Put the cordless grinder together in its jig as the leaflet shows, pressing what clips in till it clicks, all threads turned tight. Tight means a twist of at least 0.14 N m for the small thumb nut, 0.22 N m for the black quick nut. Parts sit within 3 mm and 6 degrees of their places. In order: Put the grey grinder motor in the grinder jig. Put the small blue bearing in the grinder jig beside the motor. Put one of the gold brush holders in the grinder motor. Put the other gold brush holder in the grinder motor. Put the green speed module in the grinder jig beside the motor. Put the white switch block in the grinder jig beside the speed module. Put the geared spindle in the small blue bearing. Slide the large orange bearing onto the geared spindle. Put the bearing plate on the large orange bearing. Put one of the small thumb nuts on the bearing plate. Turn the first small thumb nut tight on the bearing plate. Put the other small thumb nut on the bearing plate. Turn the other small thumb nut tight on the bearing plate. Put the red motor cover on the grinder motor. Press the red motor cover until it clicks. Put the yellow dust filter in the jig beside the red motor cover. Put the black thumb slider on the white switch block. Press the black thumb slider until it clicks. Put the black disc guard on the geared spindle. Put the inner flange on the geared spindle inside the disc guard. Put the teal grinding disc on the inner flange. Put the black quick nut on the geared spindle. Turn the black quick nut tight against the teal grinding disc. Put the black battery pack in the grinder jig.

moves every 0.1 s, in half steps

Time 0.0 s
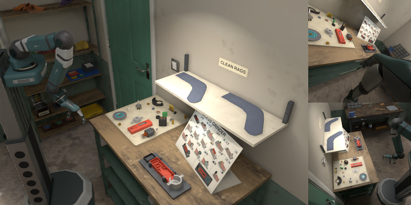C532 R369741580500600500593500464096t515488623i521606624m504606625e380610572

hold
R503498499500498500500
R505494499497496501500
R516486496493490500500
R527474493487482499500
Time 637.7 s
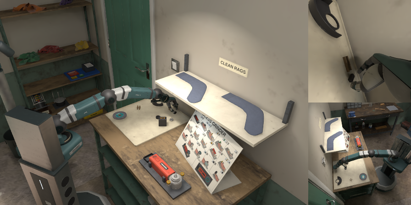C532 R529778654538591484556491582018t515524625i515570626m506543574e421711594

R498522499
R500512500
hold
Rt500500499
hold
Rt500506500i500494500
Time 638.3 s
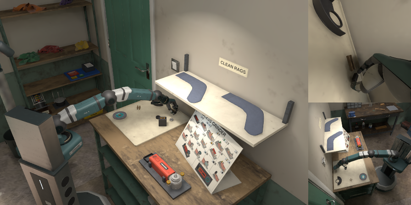C532 R529781654538591484556491582018t515524624i515570626m506543574e421712594

Rt500505500
Ri500494500
Rt501506500i500494500
Ri500494500
Rt501502499i500497499
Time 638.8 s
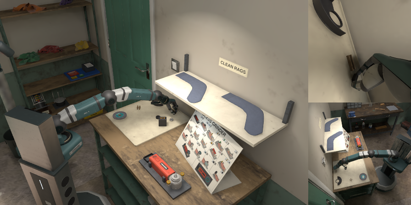C532 R529781654538591484556491582011t514527625i515564626m506543574e421712594

Rt501506498i501494498m500500499
Rt501509497i501492497m500500497
hold
Rm500500497
R499498502i501493498m500500497
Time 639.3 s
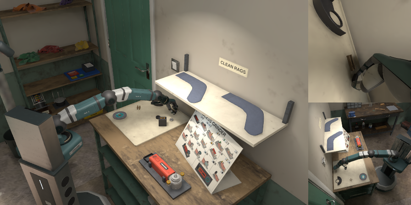C532 R529781654538591483556492582010t514527624i515562625m506544571e421712594

R499490502m500500497
R500470500i501494498m500500497
R498444496t501505499i500496499m500500497
R489430487500502500500
R475430471m500500499
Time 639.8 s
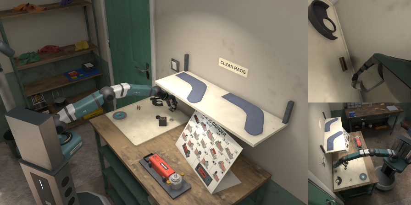C532 R527770652538591484556491582011t514528624i515563625m506544566e419705593

R460444450500504500500m500500501
R444464431500506500500
R433484417500506500500
R427496411499506502500
R425500408499508502500t501506499i501494499
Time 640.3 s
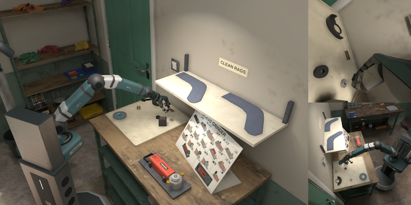C532 R512764634538591482560491579011t514528624i515563625m506544567e408679584

R425500408499508502500t501507499m500500499
R427500409499510502500t501508499i501492498
R427502409499510502500m500501498
R428502407499510502500t500508498i501491497m500501498
R428502407499510502500t501509498m500501498
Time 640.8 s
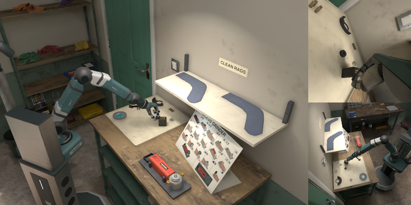C532 R494764613537591480565490575010t515528625i515562626m506544565e395662573

R428500407499512502500m500501498
R428502407499512502500
R429502405499514502500
R428502407499514502500
R431500409499514502500
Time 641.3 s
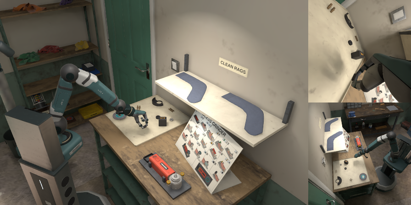C532 R475764591534591476573490568011t515528625i515562625m506545564e380653563

R436500417499514502500
R452500433499512502500
R470502456499508502500
R488500477
Rt500506499i501495499
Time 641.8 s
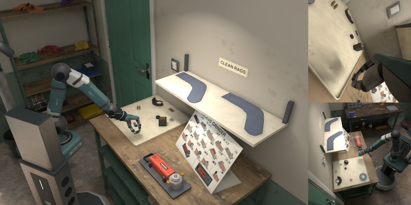C532 R464764577532591473578491562011t515528625i515562625m506545563e371649558

Rt500505499i501496499m500499502
Rm500499503
Rm500499503
hold
hold
B500500504
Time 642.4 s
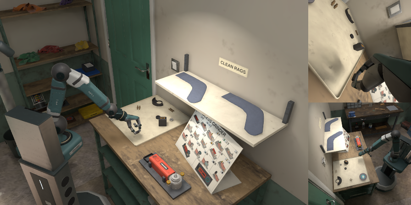C532 R464764576531591473578491561011t514528625i516563626m506544567e371649558

B500500513
B500500523
B500500533
R499500502 B500500542
Rm500500501 B500500551
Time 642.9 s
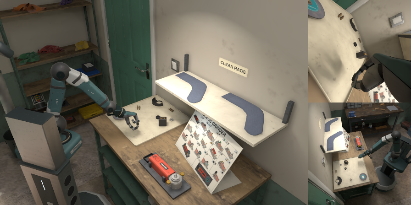C532 R459764589534591477571491569011t514528625i516563626m506544567e369649560

B500500559
B500500565
B500500572
R499500502 B500500576
B500500581
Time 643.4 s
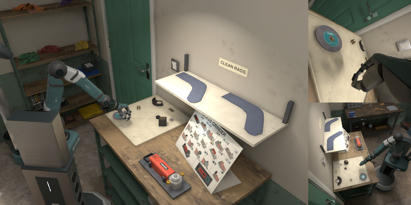C532 R443764616539591486552491585011t514528625i516563626m506544567e364649566

B500500584
B500500586
B500500587
B500500587
B500500586
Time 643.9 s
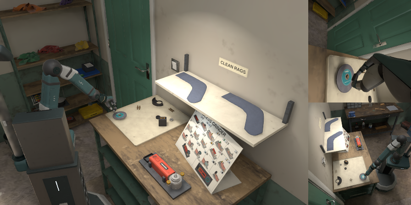C532 R415764643541591498524491597011t514528625i516563626m506544567e355649571

B500500583
B500500580
B500500575
B500500569
R500500500 B500500562
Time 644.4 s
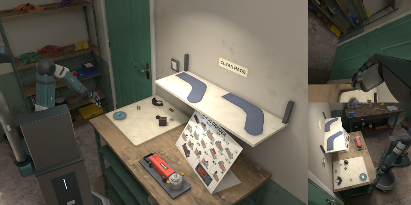C532 R385764659540591509498491600011t514528625i516563626m506544567e346649574

B500500555
B500500547
R500500500 B500500539
B500500529
B500500520
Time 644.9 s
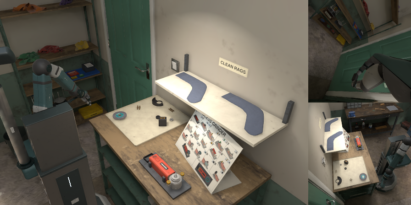C532 R369764663539591514484491598011t514528625i516563626m506544567e340649574

R502500501 B500500510
R503500499
hold
hold
hold
B499500500
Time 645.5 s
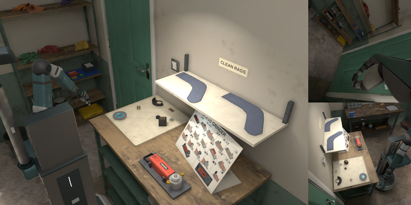C532 R367764664539591515482491598011t514528625i516563626m506544567e340649574

B493500500
B484500499
B473500497
B463500496
B453500495
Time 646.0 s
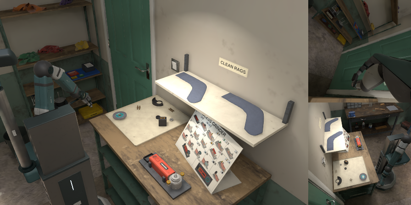C532 R372764658539591515483491598011t514528625i516563626m506544567e346649566

B445500495
B439500494
B434500494
B430501493
B428501493
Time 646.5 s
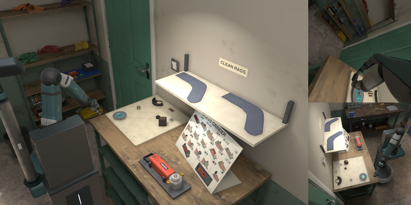C532 R395764630539591514485491598011t514528625i516563626m506544567e365649541

B427501494
B428500495
B431500494
B436500494
B442500494
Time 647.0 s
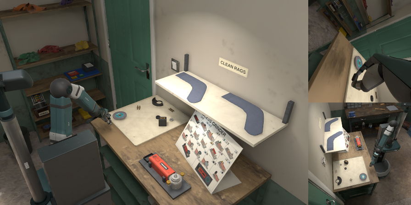C532 R418764600539591513487491599011t514528625i516563626m506544567e386649511

B450500495
B458500495
B467500496
B477500498
B488500499
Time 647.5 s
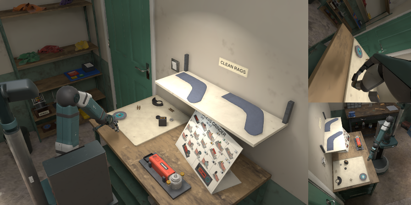C532 R430764584539591513488491599011t514528625i516563626m506544567e398649495

B494500500
Rt501506499i500496499m500500501 B490500501
B479500502
B467500502
B457500502
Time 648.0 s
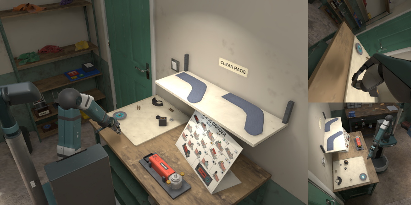C532 R434764578539591513488491599010t515528625i515563626m507544568e403649488

B449500502
B442500503
B435500503
B431500504
B428500504
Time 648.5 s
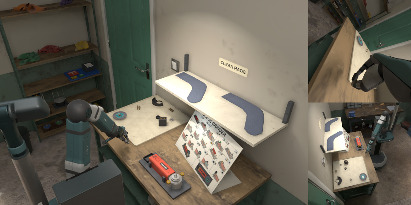C532 R451764551539591513487491599010t515528625i515563626m507544568e420649463

B427500504
B429500504
B431500504
B436500503
B442500503
